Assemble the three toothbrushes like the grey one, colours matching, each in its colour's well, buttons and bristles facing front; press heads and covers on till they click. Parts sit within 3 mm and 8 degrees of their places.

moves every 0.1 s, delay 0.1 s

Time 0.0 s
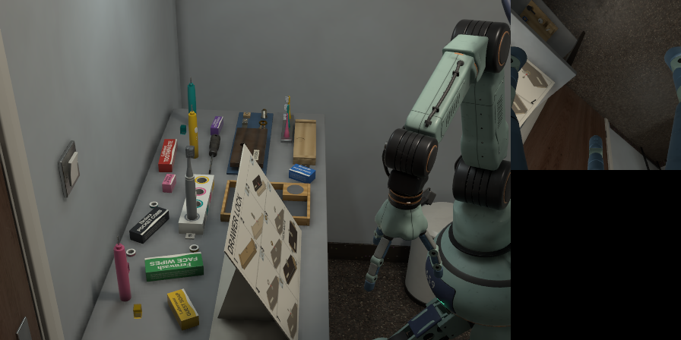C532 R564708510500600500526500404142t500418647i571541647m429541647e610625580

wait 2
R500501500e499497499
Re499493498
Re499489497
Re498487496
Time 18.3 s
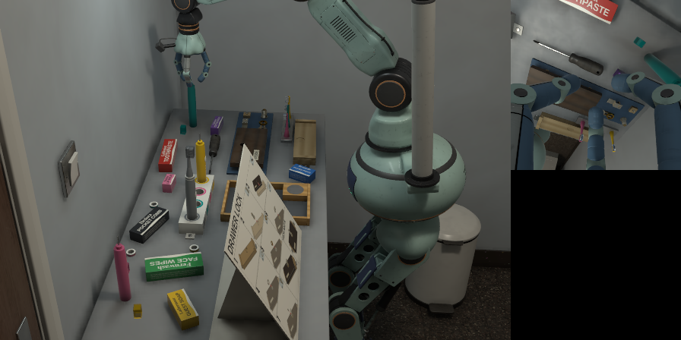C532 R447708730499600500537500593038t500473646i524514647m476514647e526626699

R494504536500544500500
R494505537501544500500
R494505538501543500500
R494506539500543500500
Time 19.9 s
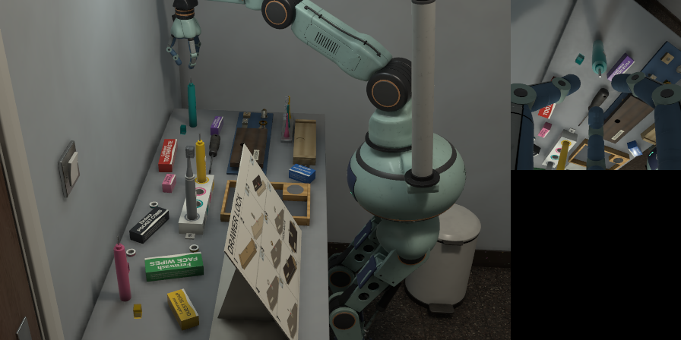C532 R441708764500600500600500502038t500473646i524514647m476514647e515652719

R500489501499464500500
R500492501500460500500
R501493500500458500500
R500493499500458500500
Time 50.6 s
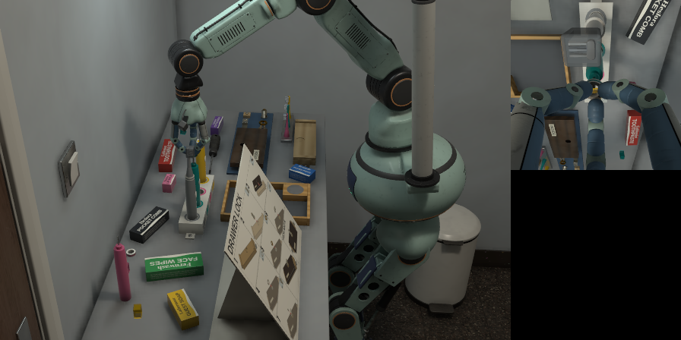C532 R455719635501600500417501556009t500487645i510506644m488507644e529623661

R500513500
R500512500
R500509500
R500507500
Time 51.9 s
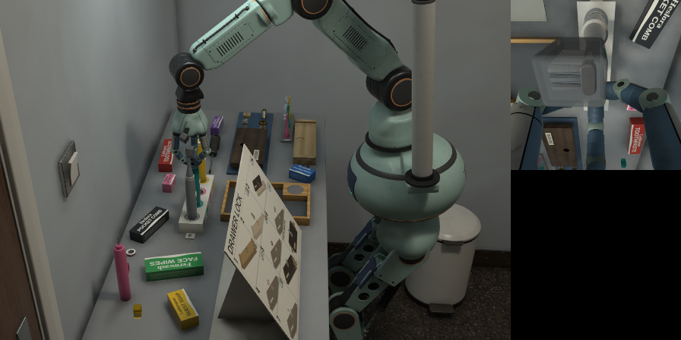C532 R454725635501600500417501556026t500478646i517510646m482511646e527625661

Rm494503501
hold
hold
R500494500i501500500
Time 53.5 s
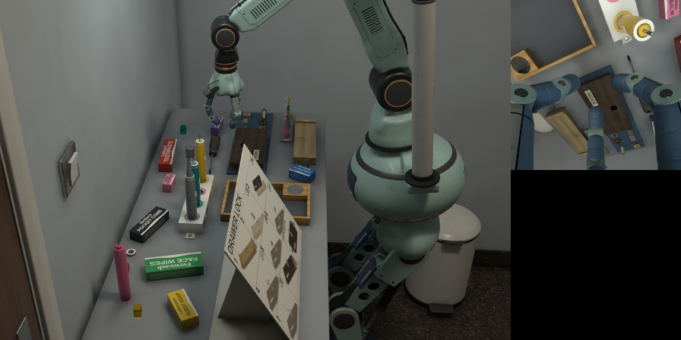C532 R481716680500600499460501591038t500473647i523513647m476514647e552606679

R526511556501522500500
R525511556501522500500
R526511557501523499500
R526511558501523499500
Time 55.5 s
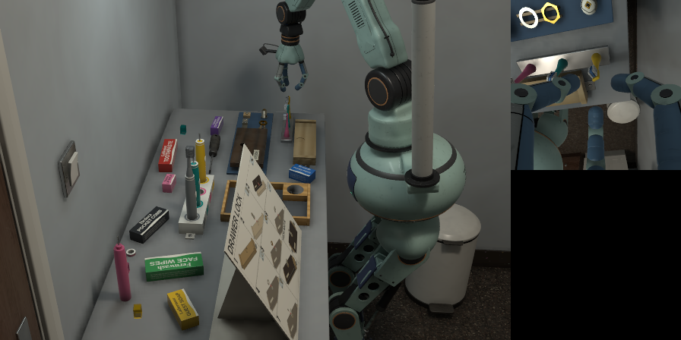C532 R524736774500600500570500572038t500473647i523513647m476514647e554615718

hold
R500512500500498500500t500502499i497498499m503498499
R500525499500497500500t500506498i492496497m508496497
R500534499500498500500t500502500i497499499m503499499
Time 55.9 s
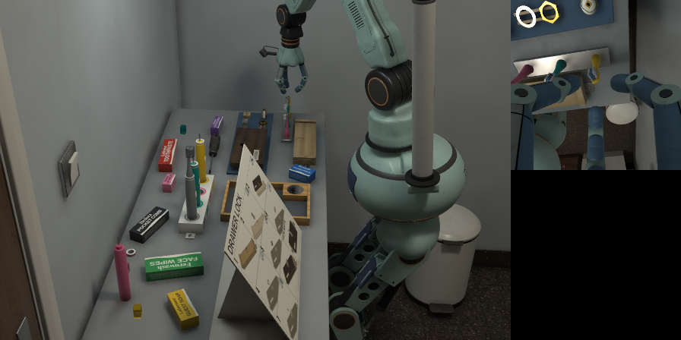C532 R524741773500600500568500573032t500475646i520512646m479512646e552617720

R501538499t500504499i494497498m506497498
R501535500t500500501i500500501m500500501
R500528500t500499501i503502502m497501502
R500520500
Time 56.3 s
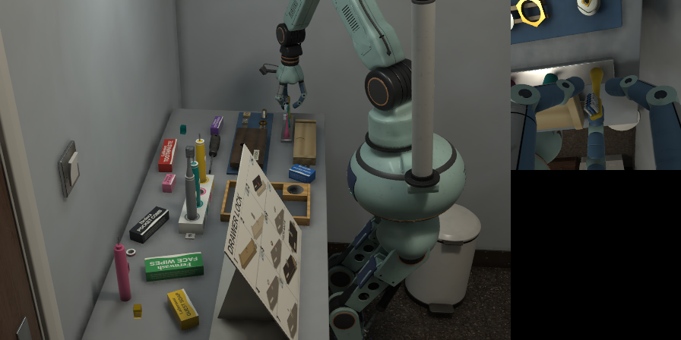C532 R524756773500600500568500574028t500477646i518511646m482511646e547624728

R500513500
R500506500
R500502500i501500500
hold
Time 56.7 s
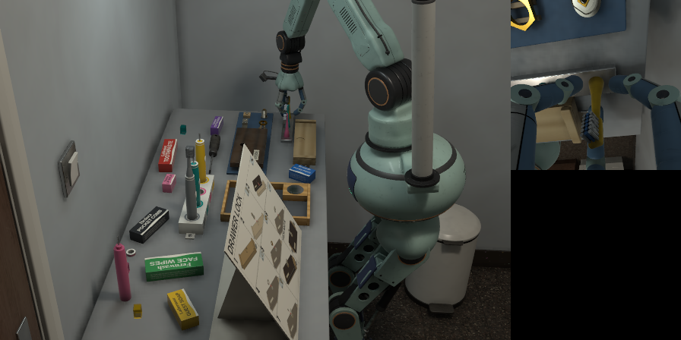C532 R524760773500600500568500574032t500476647i521512647m479512647e546626729

hold
Rt500505500i495497500m505497500
hold
R499500499t500505500i495497500m505497500
Rt500505500i495497500m505497500
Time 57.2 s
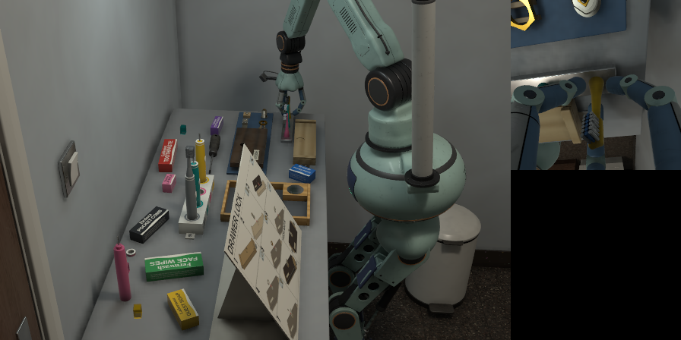C532 R524760773500600500568500574022t500481647i517510647m483509647e546626729

Rt500505500i495497500m505497500
Rt500505500i495497500m505497500
Rt500505500i495497500m505497500
Rt500505500i495497499m505497499
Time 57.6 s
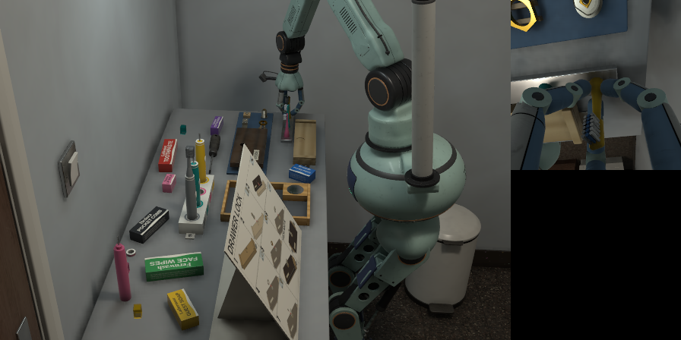C532 R524760773500600500568500574010t500488647i512506648m489506648e546626729

Rt500505500i499500499m501500499
Rt500502499i495498498m505498498
Rt500506496i489494494m511494494
Rt500510494i483490490m517490490
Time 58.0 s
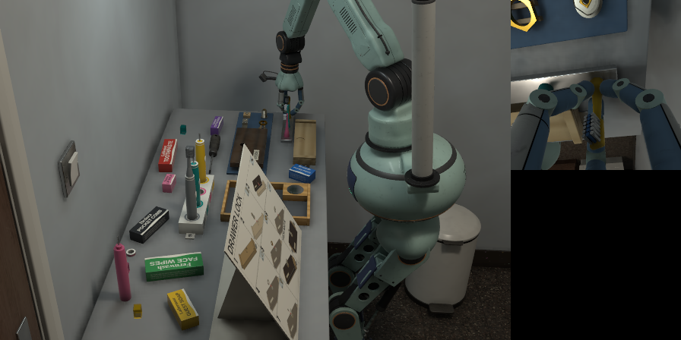C532 R524760773500600500568500574008t500489647i511506647m489506647e546626729

Rt500512493i482489488m518489488
R500500500i482490489
hold
Rm518490489
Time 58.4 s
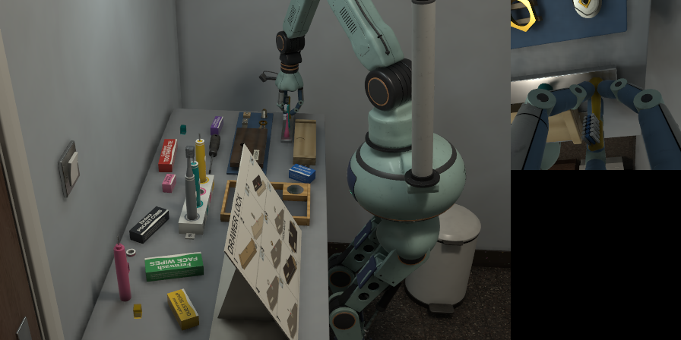C532 R524760773500600500568500574006t500490646i510505647m490505647e546626729

hold
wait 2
R500498500
R500488500
R498477500500498500500
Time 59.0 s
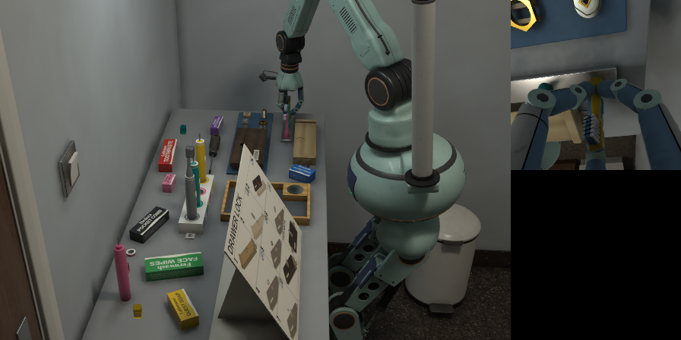C532 R524758773500600500568500574006t500490646i510505647m490505647e547625728

R488470497500492500500
R476467492500485500500
R465469478500476500500
R459473464500470500500
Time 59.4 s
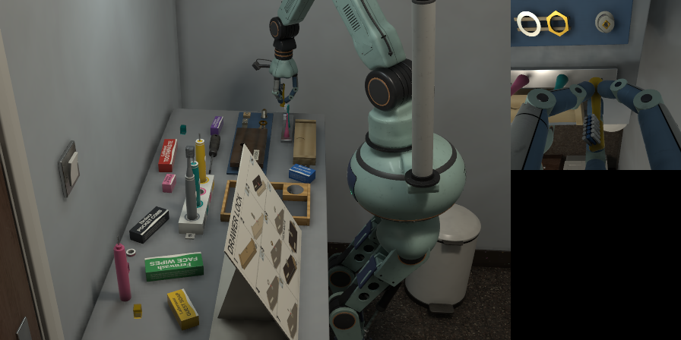C532 R514744768500600500549500587006t500490646i510505647m490505647e547619719

R461476453500465500500i483492490
R465479447499463500500
R468482444499461500500
R470483443499459501500
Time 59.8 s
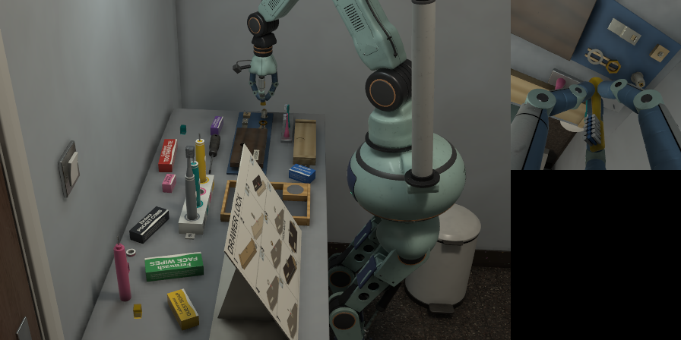C532 R498734746501600501495499600006t500490646i509505647m490505647e546613704

R470483443499458501500
R471484443499458500500
R470484442499457500500
R470484442499457500500
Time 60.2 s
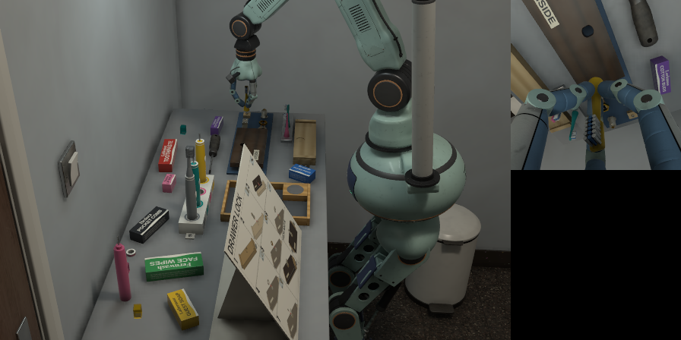C532 R485727720500600501436499577006t500490646i509506647m490505647e546610692

R471484442499458500500
R470483442499458500500
R471483443499460500500
R471482442498462500500
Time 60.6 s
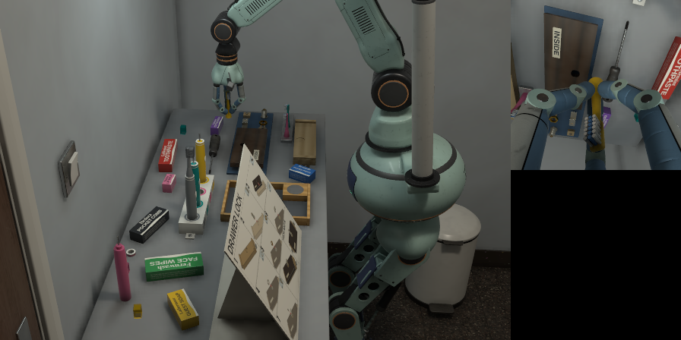C532 R471719692500600501401500517006t500490646i509506647m490505647e544610684

R471480444499464500500
R472479446499467500500
R476483454499474500500
R481489463499480500500m519491488
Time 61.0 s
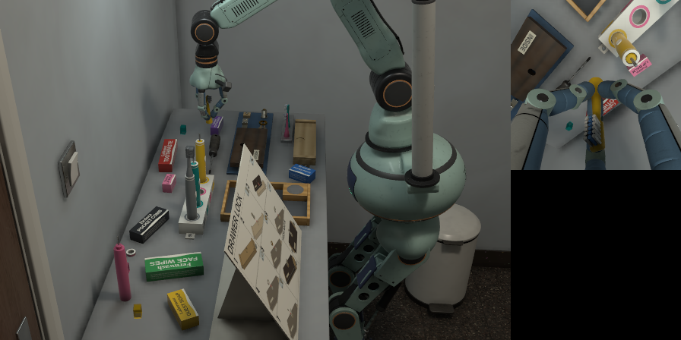C532 R460710670500600501404500471006t500490646i509506647m490505647e539613676

R488500476499488500500
R494509488499495500500
hold
R500503500
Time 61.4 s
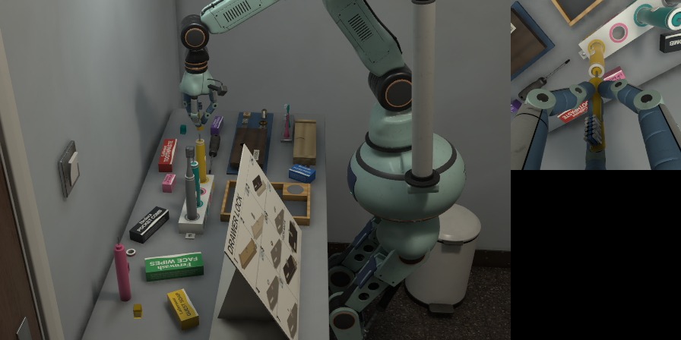C532 R457712665500600500407500464006t500490646i509506647m490505647e536615674

hold
hold
R500502500500495502500
R500503501501490503500
